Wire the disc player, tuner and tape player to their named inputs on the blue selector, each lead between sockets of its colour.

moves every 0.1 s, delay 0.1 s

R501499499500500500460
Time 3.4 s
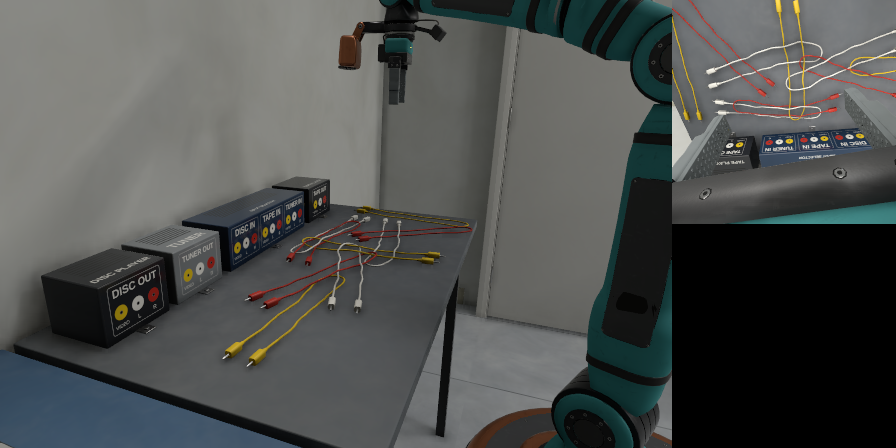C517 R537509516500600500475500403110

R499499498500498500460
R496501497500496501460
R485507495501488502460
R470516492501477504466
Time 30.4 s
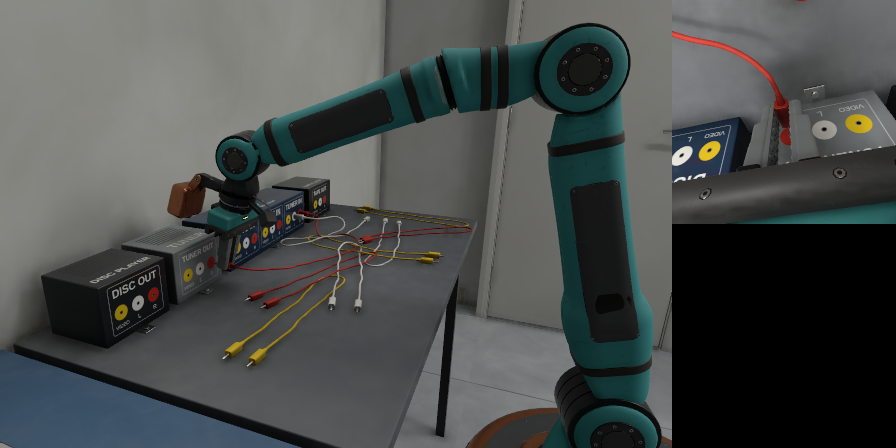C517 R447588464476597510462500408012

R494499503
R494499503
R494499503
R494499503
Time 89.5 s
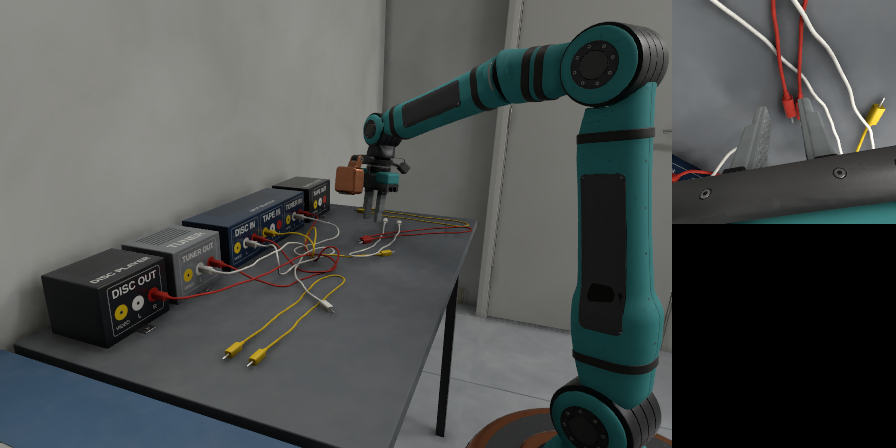C517 R527586541490599491568500427028

R500508499500501500500
R500513499500502500500
R500517499
R501517499
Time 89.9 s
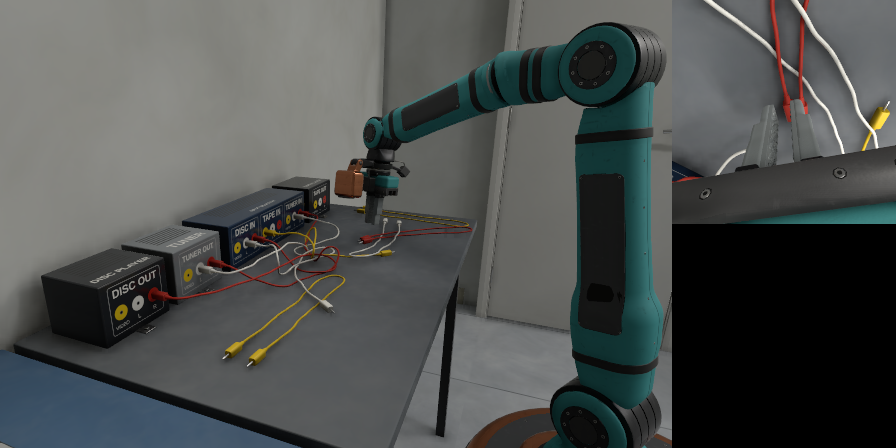C517 R527589541490599491567500426014

R501513499
R500508499
R500503499
hold
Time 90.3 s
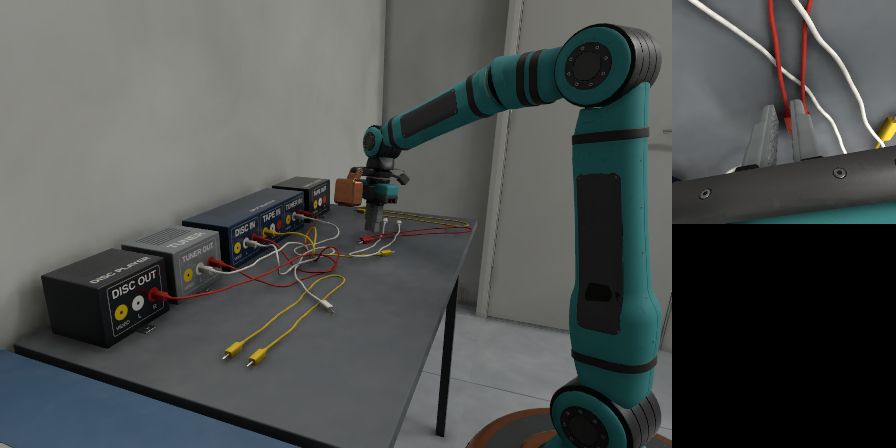C517 R527594541490599490567500426014

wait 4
R501500499
R501502499
R501504499
R501505499
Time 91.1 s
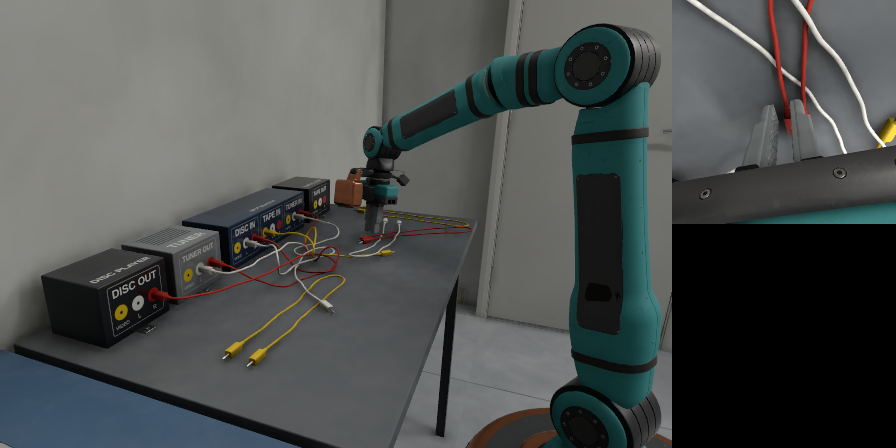C517 R527594541490599490567500426014

R501506499
R500506499
R500506499
R500505499
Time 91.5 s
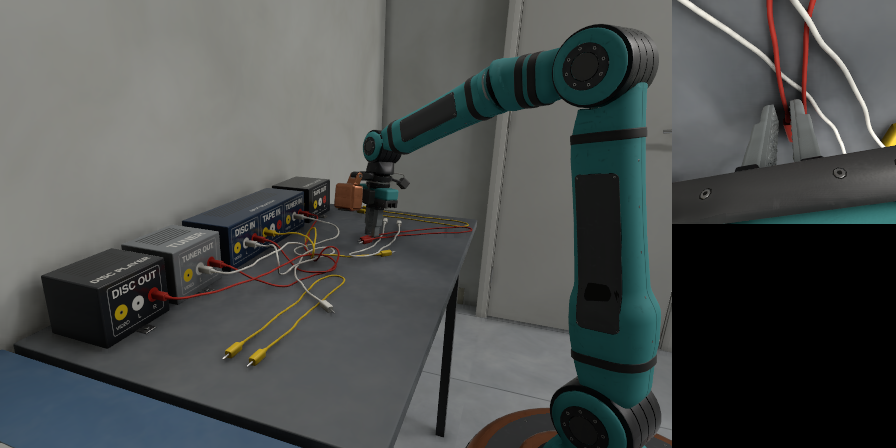C517 R527597541490599490567500426014

hold
hold
hold
hold
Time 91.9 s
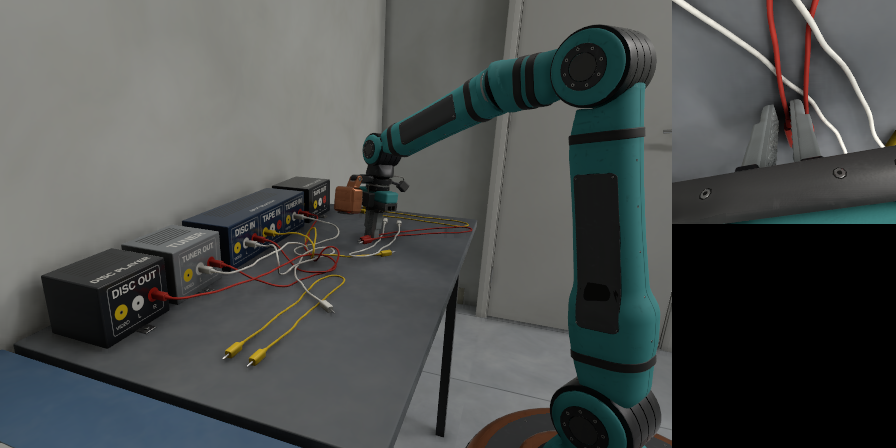C517 R527598541490599490567500426014

R501499499500500500486
hold
hold
hold
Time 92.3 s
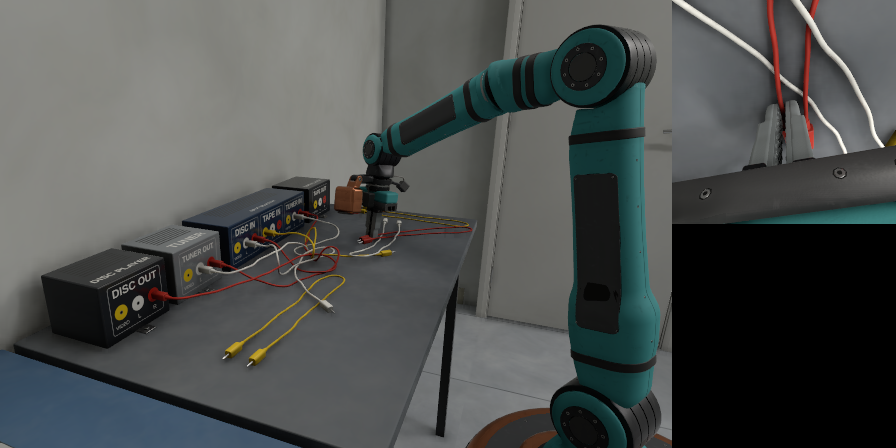C517 R527598541490599490567500426006

hold
R500498499
R500497499
R499496501
R497495503
R494496507
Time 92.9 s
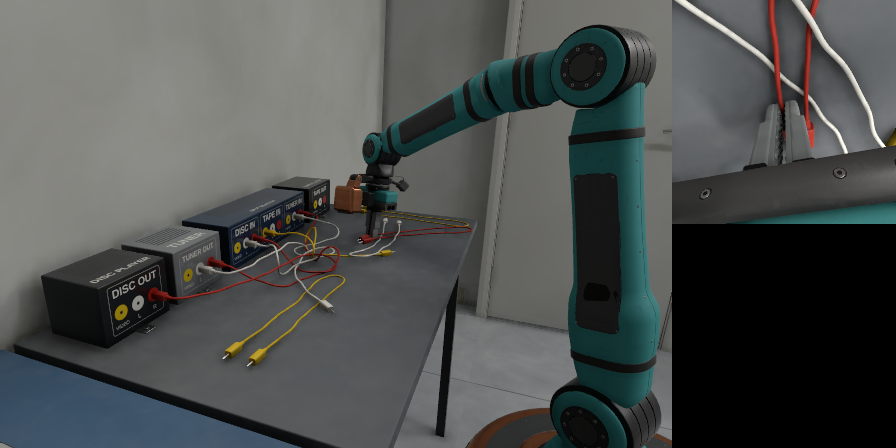C517 R527598541490599490567500426005

R492497510
R492500511
R493501509
R495501506
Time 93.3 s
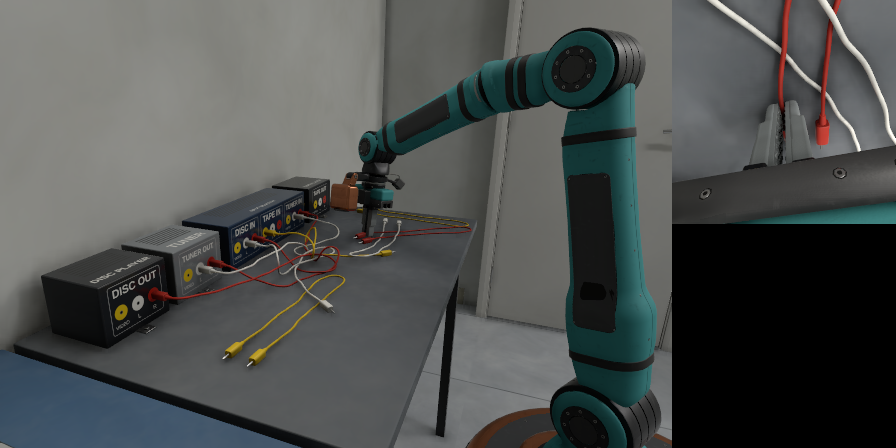C517 R524598545490599490567499426005

R498501502501500501500
hold
R501500499500500500521
R501499499500500500500
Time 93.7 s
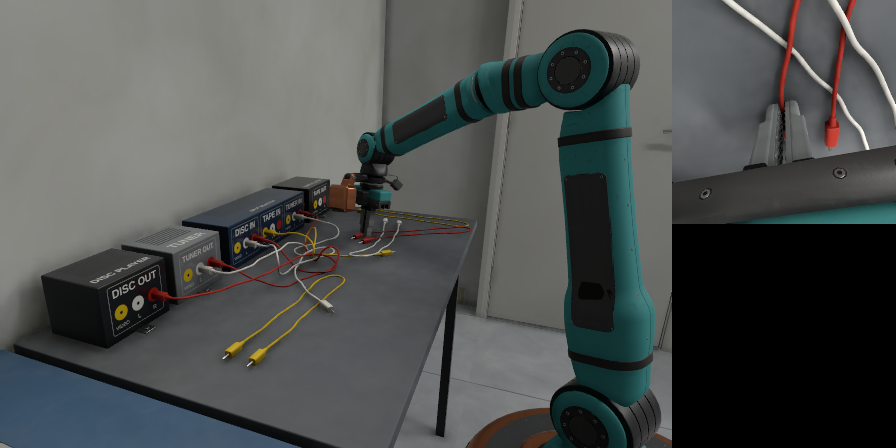C517 R523598546489599491567500426005

hold
hold
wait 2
R497498496499502501500
R493498492498505503500
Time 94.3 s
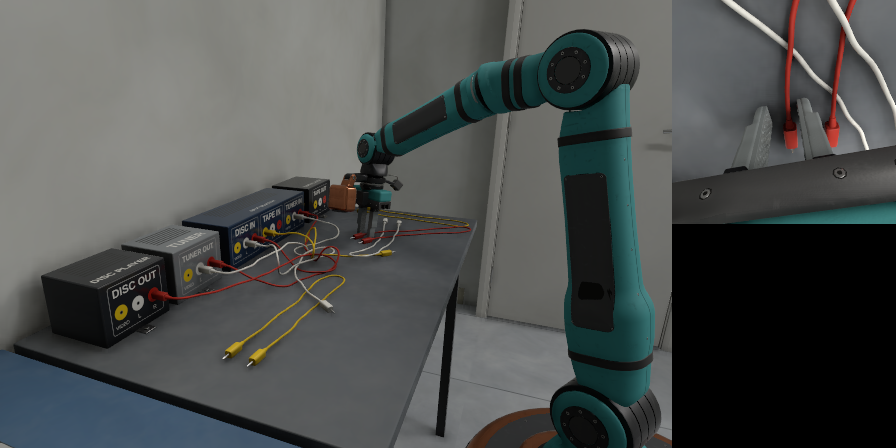C517 R523598546489599491567500426026

R488498487497509505500
R487497485496510505500
R490497488497508504500
R494497493
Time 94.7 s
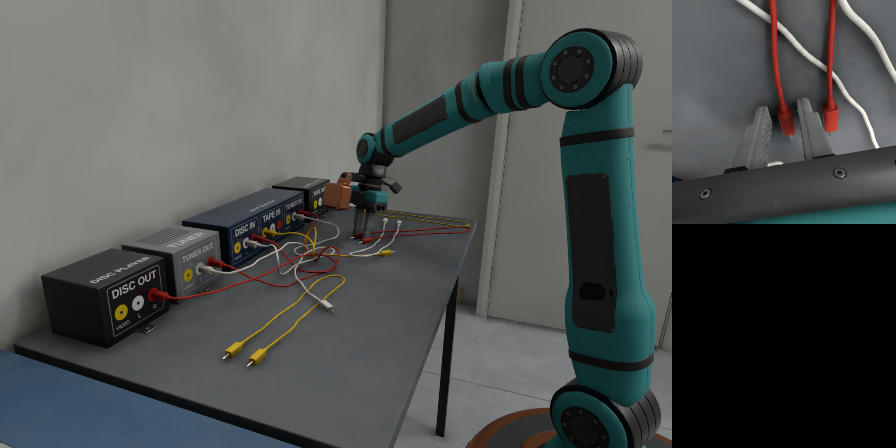C517 R520598542484598488560500420026

hold
hold
R501498499
R501498499500500500474
hold
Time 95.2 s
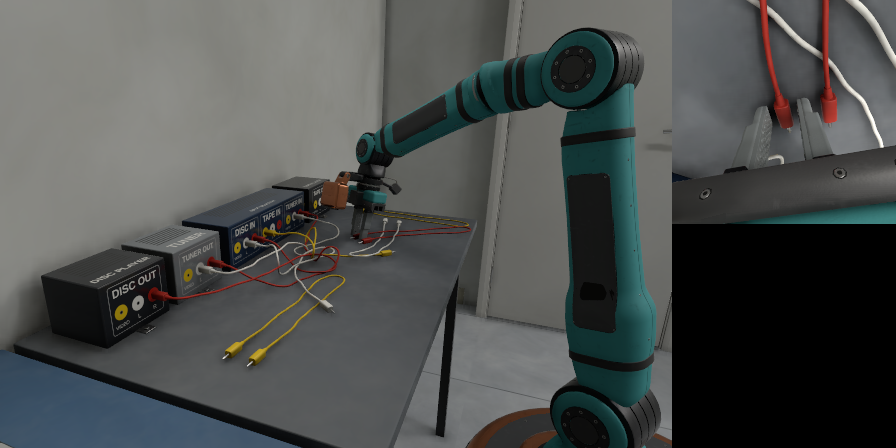C517 R518598541482598488558500418026

hold
hold
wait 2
R501491499
R500480499
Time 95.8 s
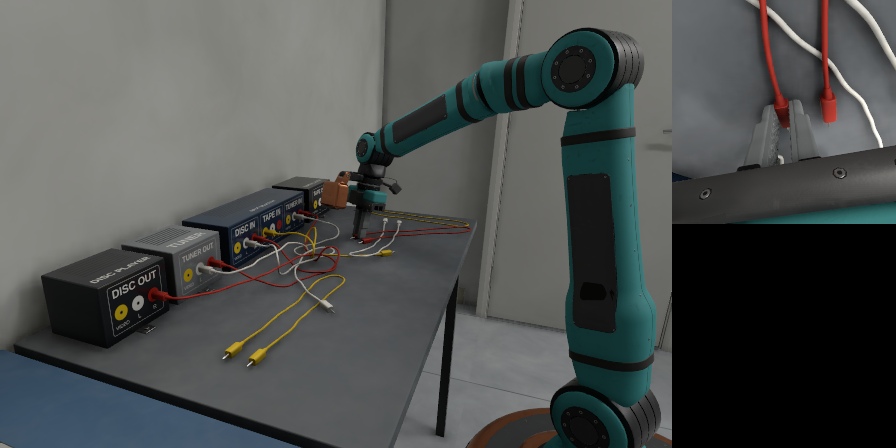C517 R519598541483598488558500418012

R496462497500504501500
R489450494500509501500
R472455488500523501500
R454469482499535501500
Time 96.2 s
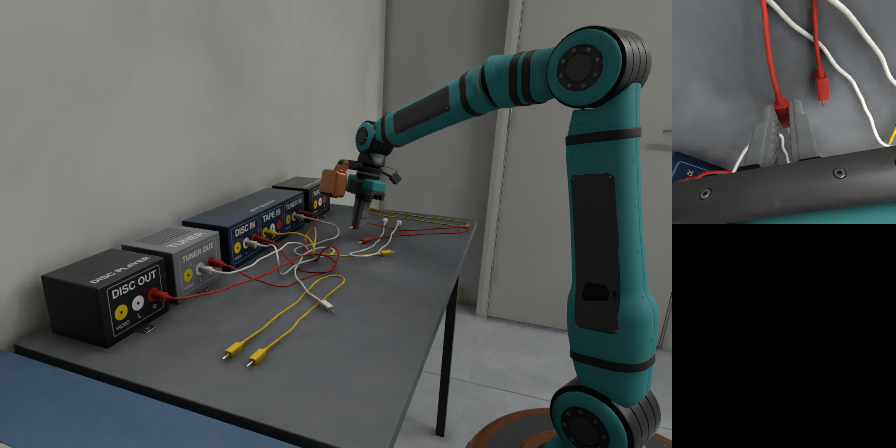C517 R517588540482598488554500416012

R440485477499545502500
R435494475500549502500
R436497475500549503500
R440499476501546503500
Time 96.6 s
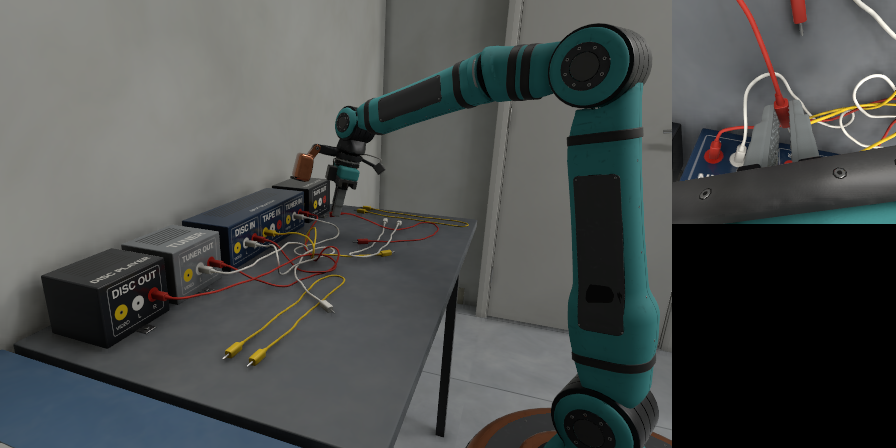C517 R500581534478598497511500401012

R448504482501537502500
R457513491501524502500
R468518499500513501500
R479517503
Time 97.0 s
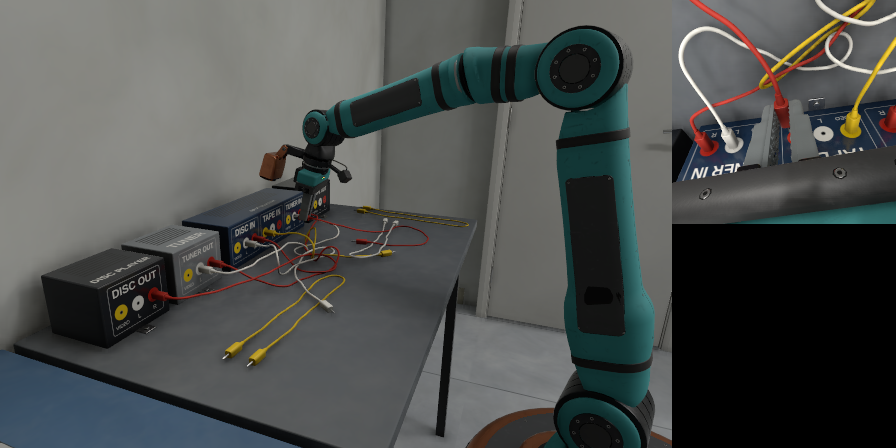C517 R481582528478597509466501406012

R488512503
hold
hold
hold
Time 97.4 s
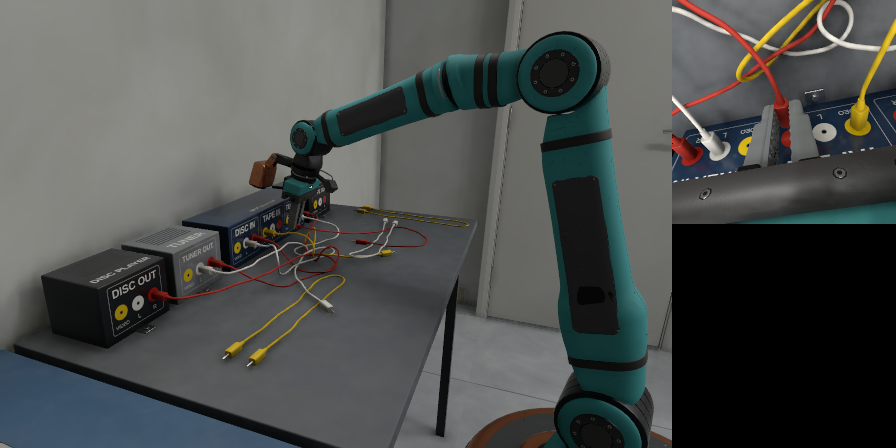C517 R476587530478597509462500408012

hold
R499499500
R497499500
R496499501
R495499501
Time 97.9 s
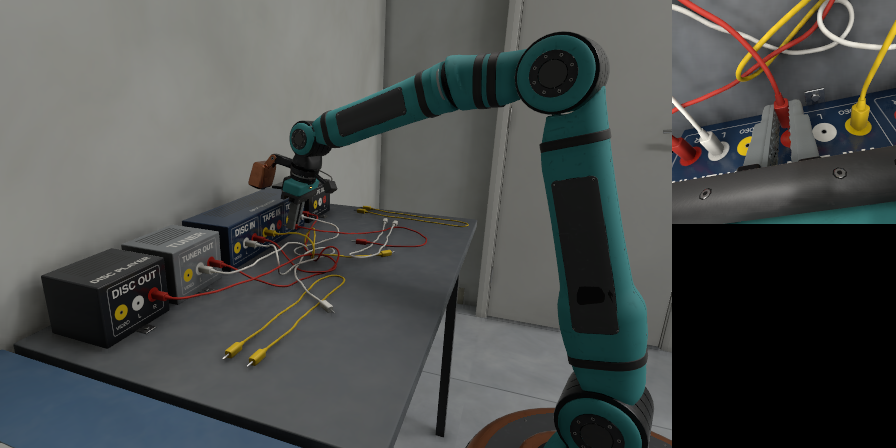C517 R475587530477597509462500407012

R495499501
R495498501
R495498501
R495498502
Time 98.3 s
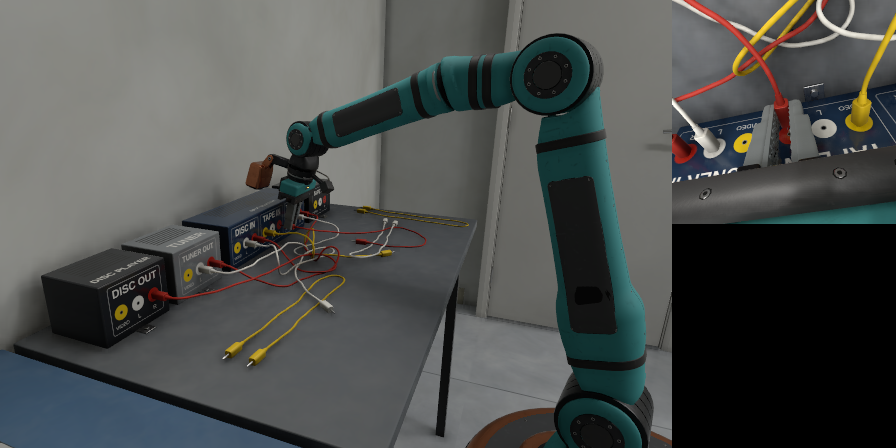C517 R473588530478597509462500407012

R494498502
R494499502
R493499502
R493499502
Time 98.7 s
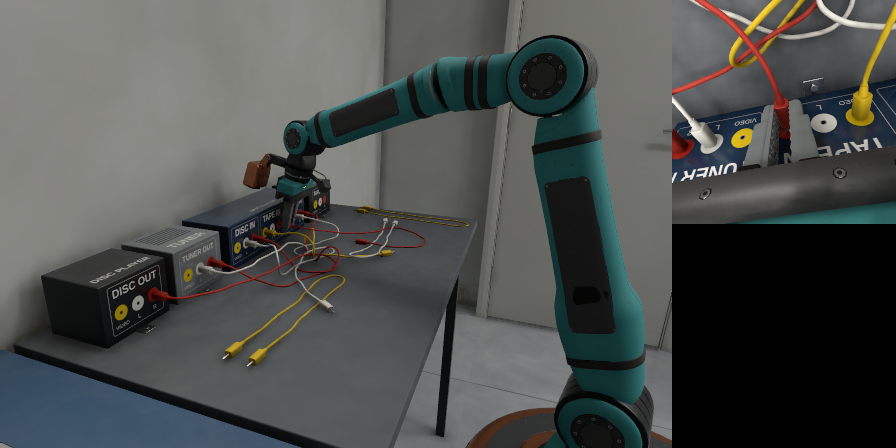C517 R472587531478597509462500407012

R493499502
R492499502
R491499502
hold
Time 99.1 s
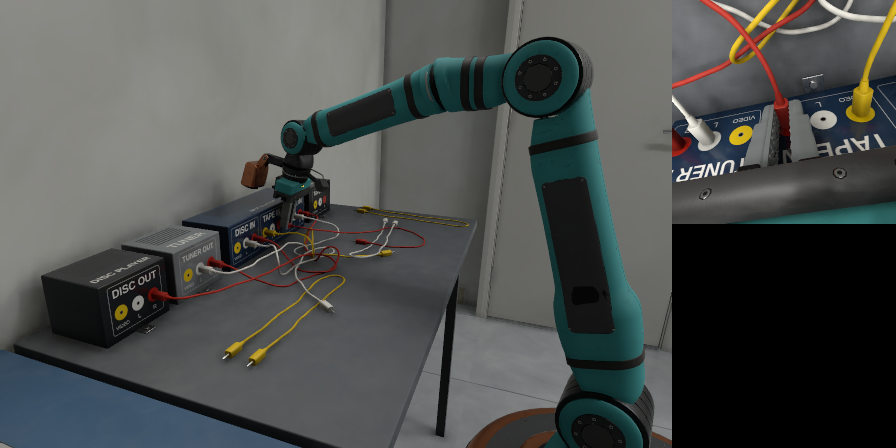C517 R471587532479597508462500407012

hold
hold
R498499500
R501499499
R501499498
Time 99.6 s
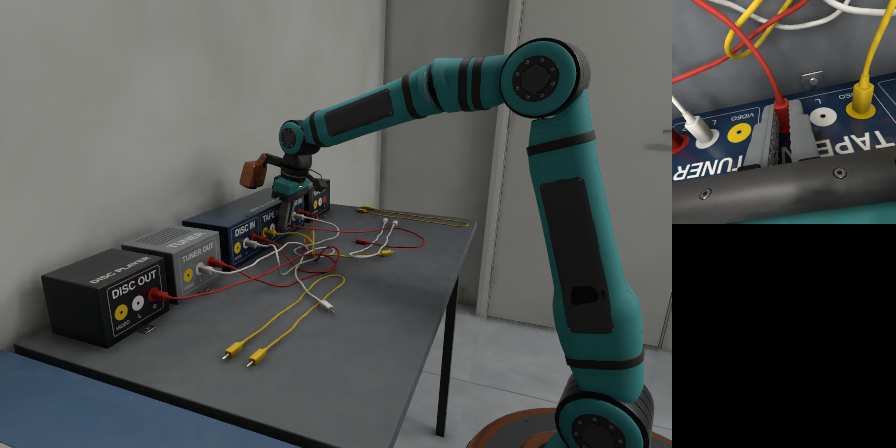C517 R470587532479597509462500408012

R501499498
hold
hold
R501498499500500500500
hold
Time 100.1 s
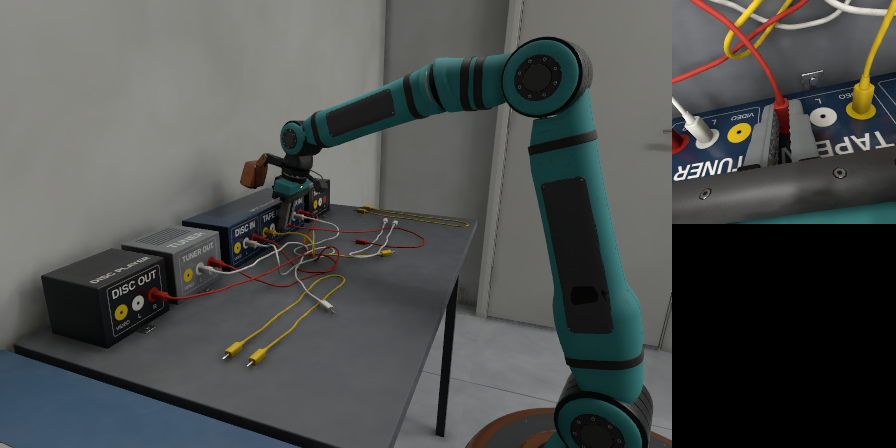C517 R470587532478597510462500408012

hold
hold
R501498499500500500516
hold
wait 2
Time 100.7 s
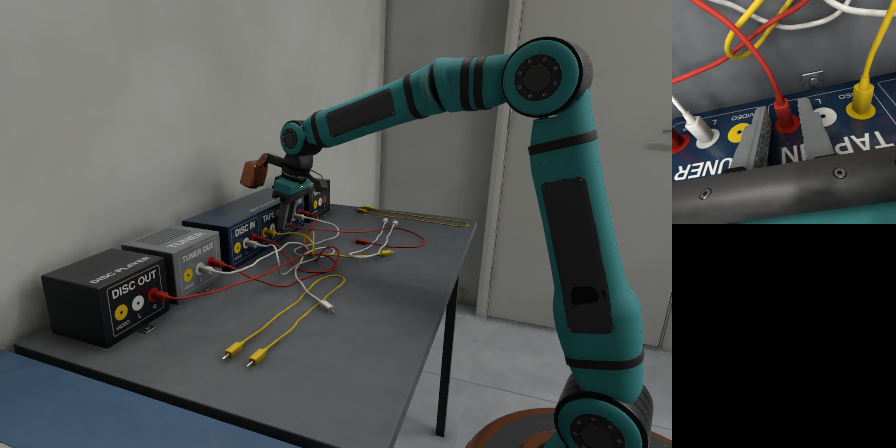C517 R470587532478597509462500408028

R502496498
R504490497
R508483497
R512477498500502501500
R519477502500507501500
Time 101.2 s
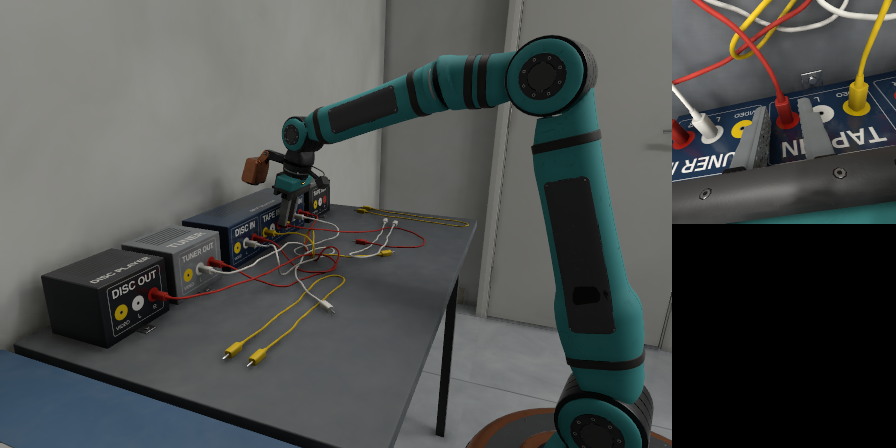C517 R471584531478597509462500408028

R531483510500515500500
R545491520500524500500
R559497530500533500500
R569499536501540500500
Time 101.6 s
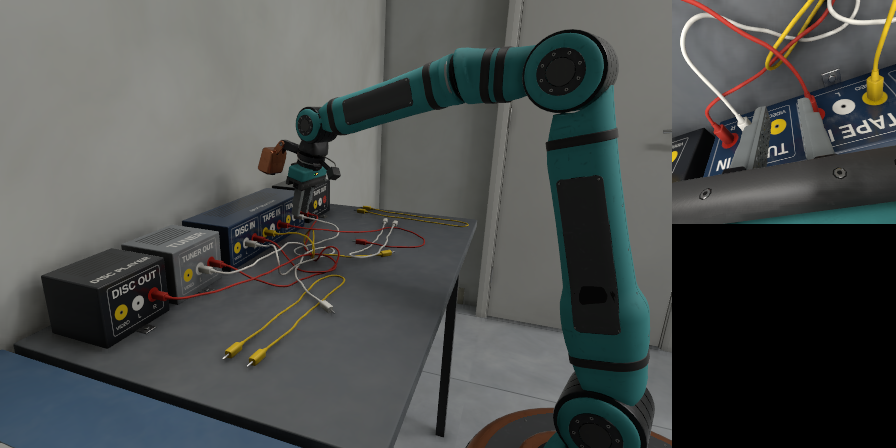C517 R482580536479597513445500416028

R574499538501543500500
R576499539501544500500
R576499539501544500500
R577499540501545500500
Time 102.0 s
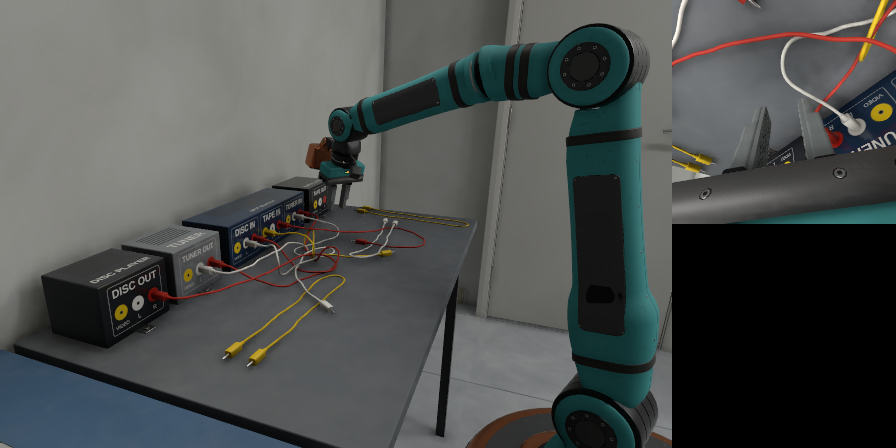C517 R506580549488597521412499452028

R577498539501545499500
R575499539501544499500
R570499536501541499500
R561502531501535499500
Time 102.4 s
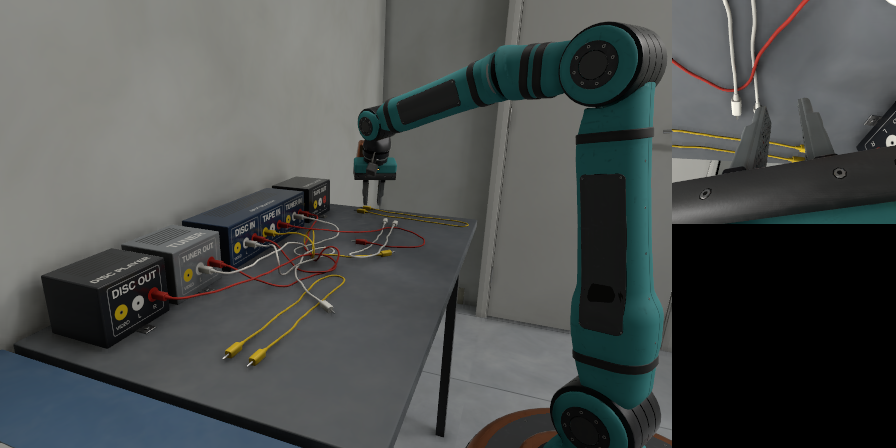C517 R532580562500597525400499502028

R545508523501526499500
R529513514501516499500
R514515507501508499500
R506512502
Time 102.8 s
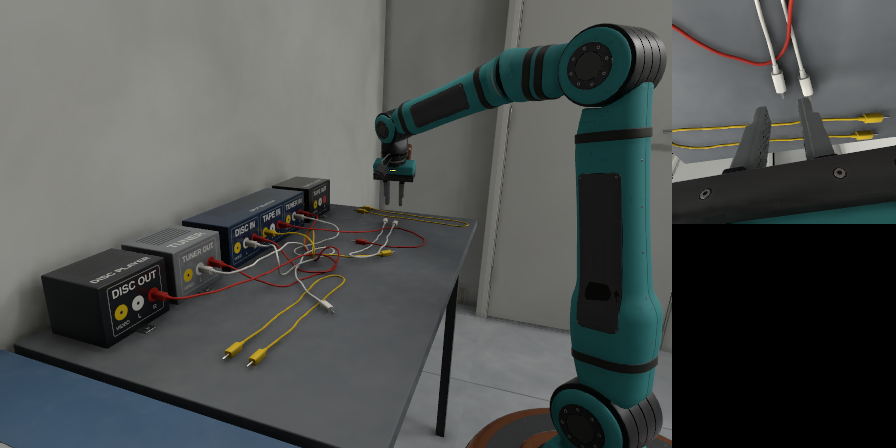C517 R546583569507597525405499531028

R502507500
hold
R501500499500500500500
hold
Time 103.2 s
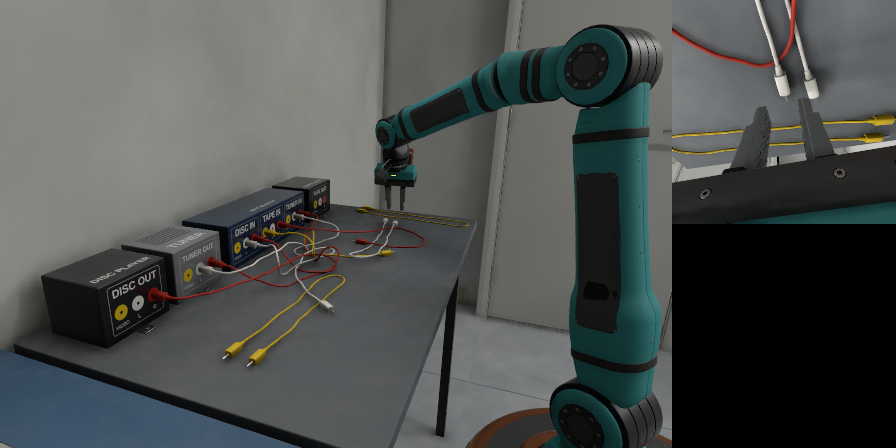C517 R547586570508597525405500532028

hold
R500500499500500500494
R500504499
R500512499
R500520499
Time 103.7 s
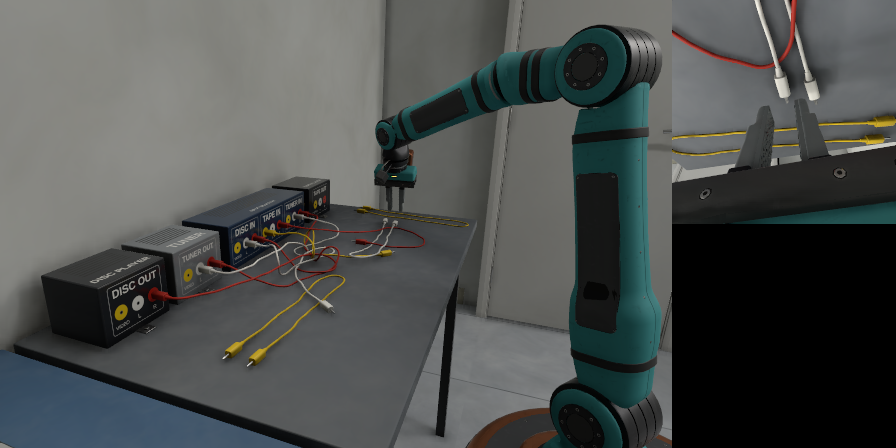C517 R547587570508597525405500532022

R500525499
R501526499
R501521499
R501513499
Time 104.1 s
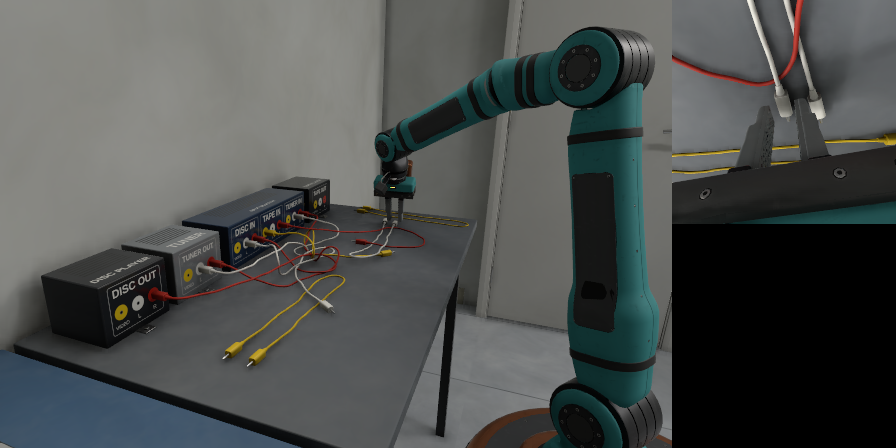C517 R547595570508597525405500532022

hold
R500501499
hold
R501499499500500500478
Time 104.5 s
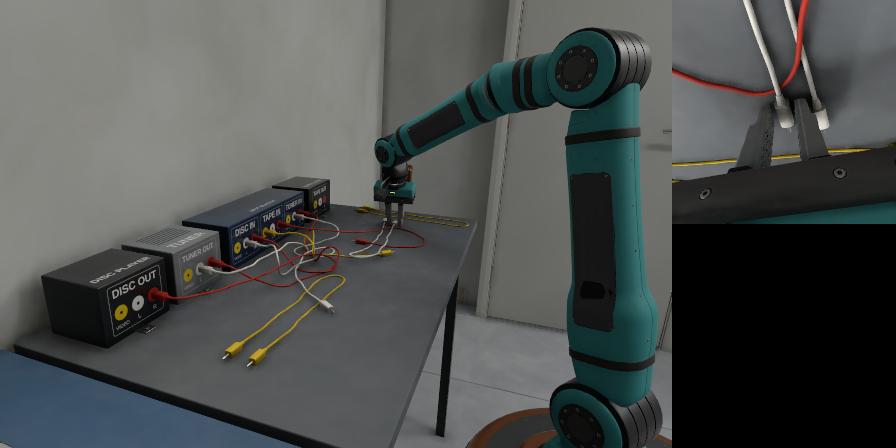C517 R547598570508597525405500532022

R501499499
hold
hold
hold
hold
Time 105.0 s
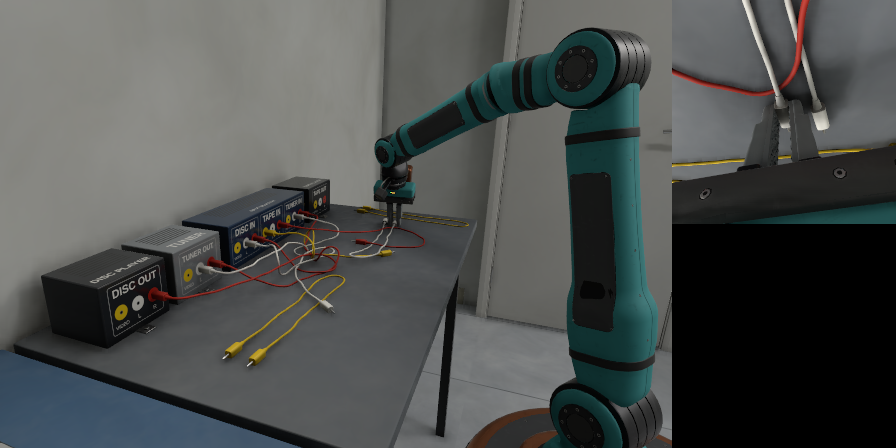C517 R547598570508597525405500532012

R501492499
R500483499
R498465500501498500500
R494453502501494500500
R485454506500483500500
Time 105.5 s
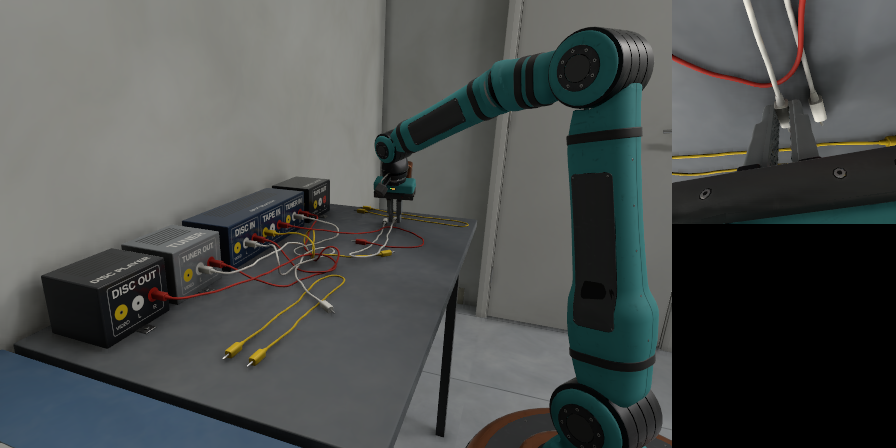C517 R547593570508597525405500532012

R474465511500471500500
R461480516500458500500
R451490520500448500500
R446496522500443500500
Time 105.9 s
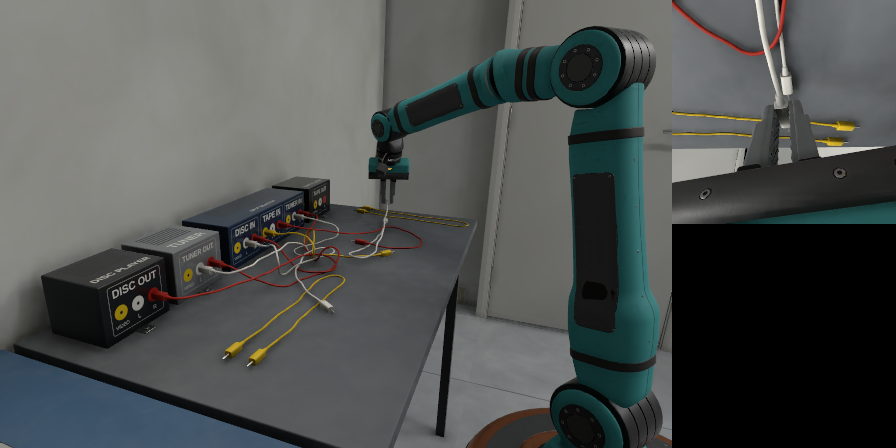C517 R539581573502597526400501504012

R444498523500441501500
R444499522500441501500
R446499521500443501500
R452500519500450501500
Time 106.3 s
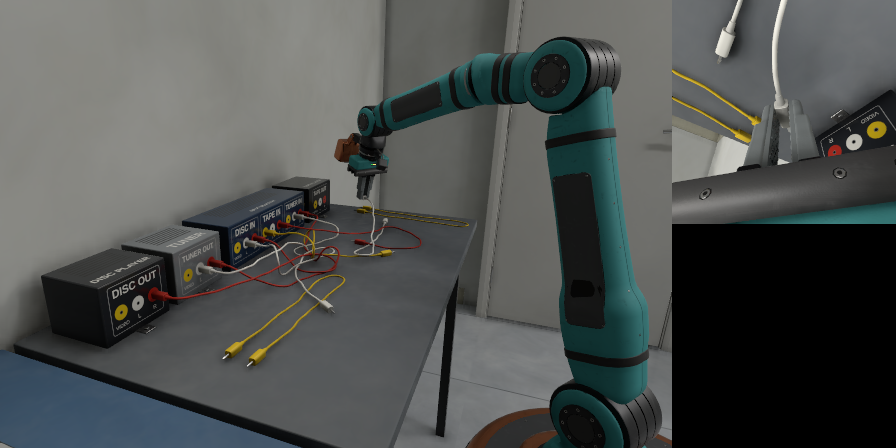C517 R521580581486597521419501441012

R460502516500460501500
R468509512500475501500
R473516510500487501500
R480518507500495500500
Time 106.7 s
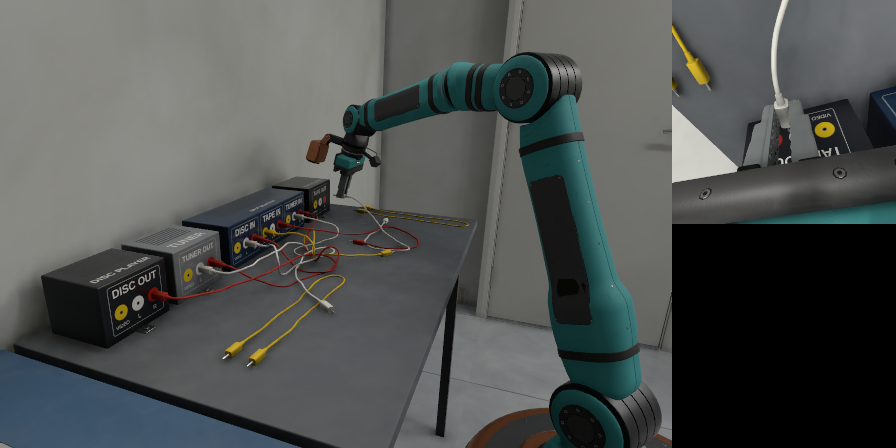C517 R506581587477597511458500409012

R486514505
R493507502
hold
R500499499
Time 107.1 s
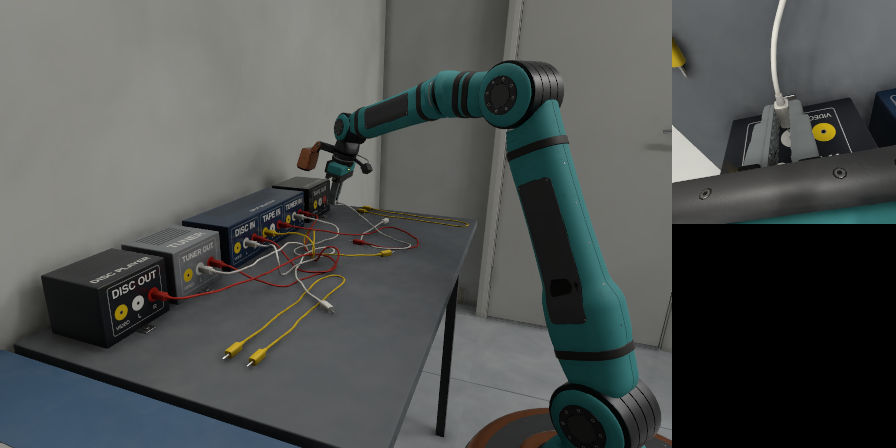C517 R500587590477597510462500408012

hold
hold
R499498500
R497498501
R495499501
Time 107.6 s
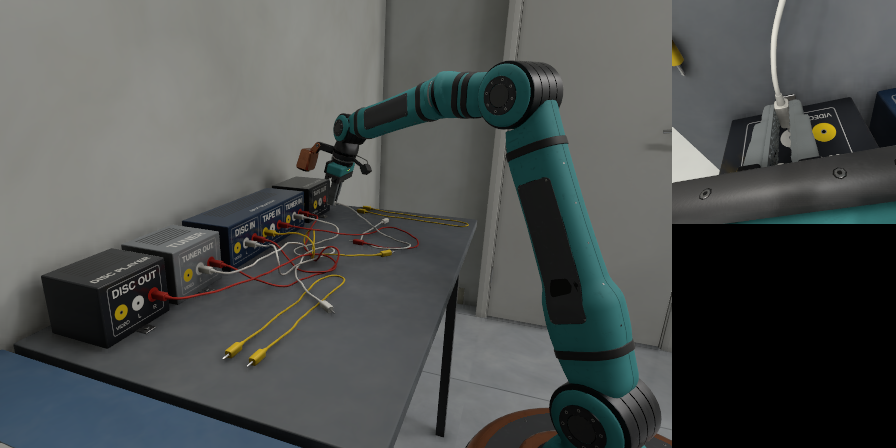C517 R500587590477597510462500408012

R494499501
R494499501
R494498502
R494498502
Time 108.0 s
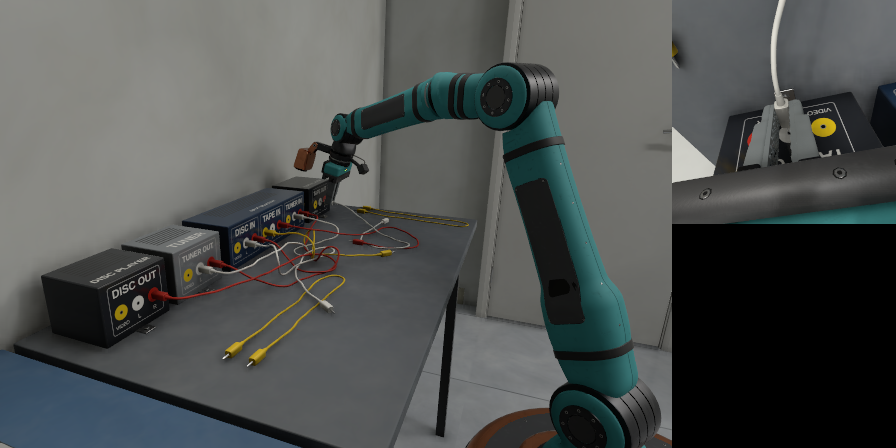C517 R498587591477597510462500408012

R494498502
R494498502
R493498502
R492498502
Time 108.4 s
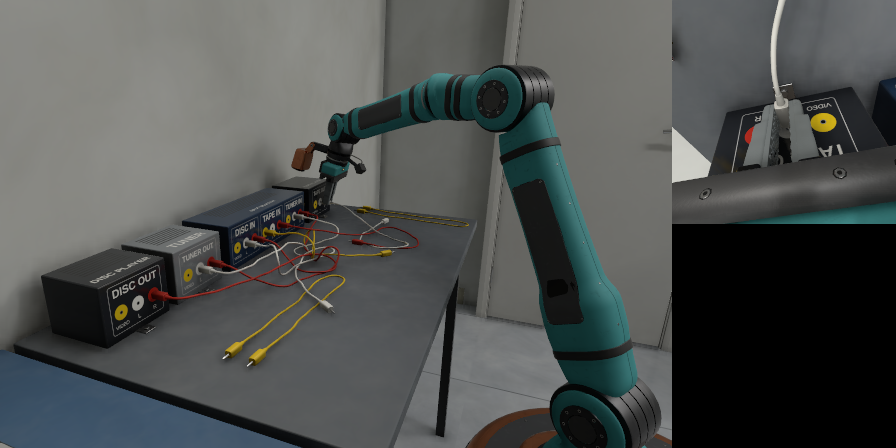C517 R496587591477597510462500407012

R492498502
R492498502
hold
hold
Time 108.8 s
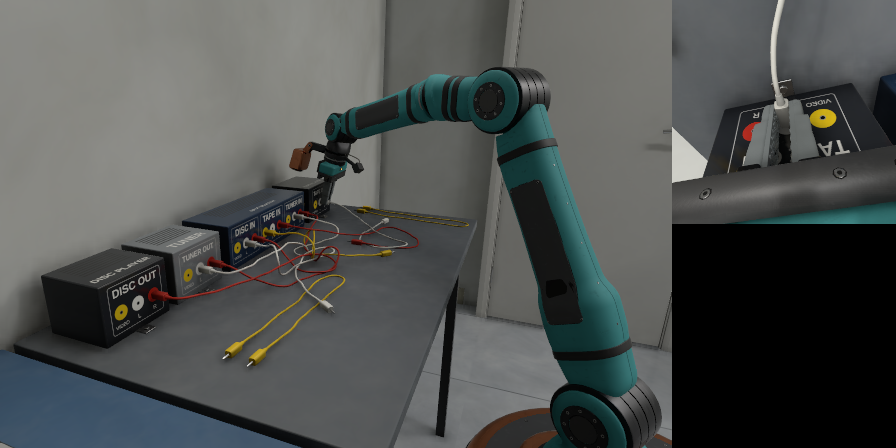C517 R495587592478597509462500408012

hold
hold
R499498499
R501498499
R502498498
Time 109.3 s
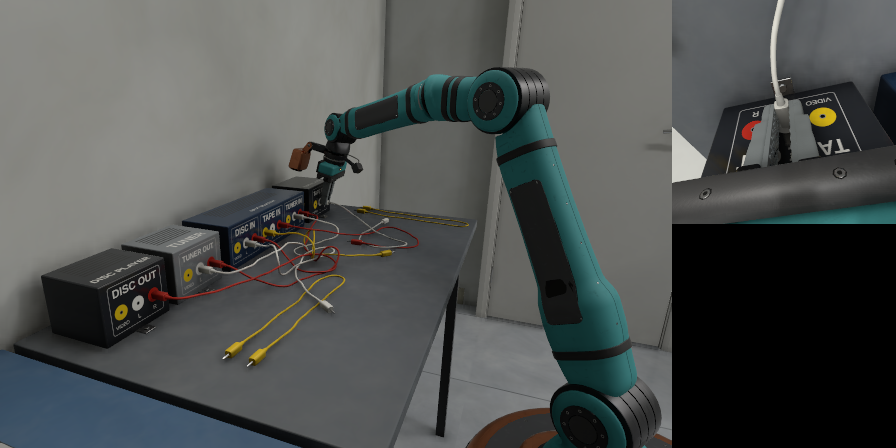C517 R494587592478597510462500408012

hold
R501498498
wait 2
R501498498499499500516
hold
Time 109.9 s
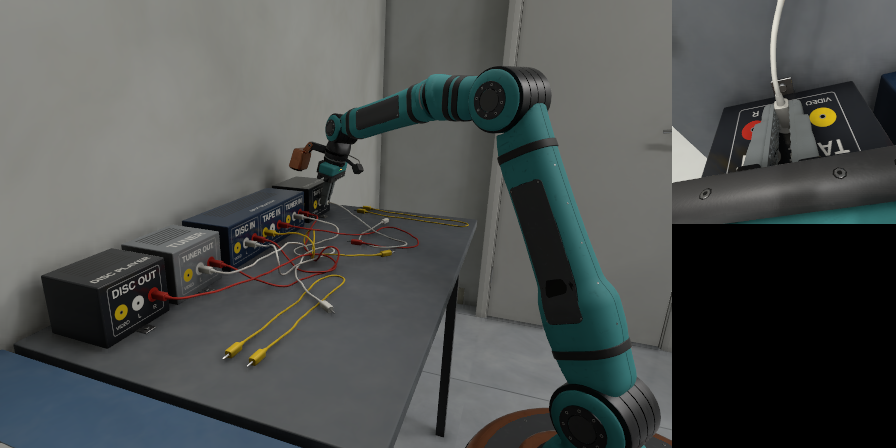C517 R494587592477597510462501408012

hold
hold
R502495499
R504489498
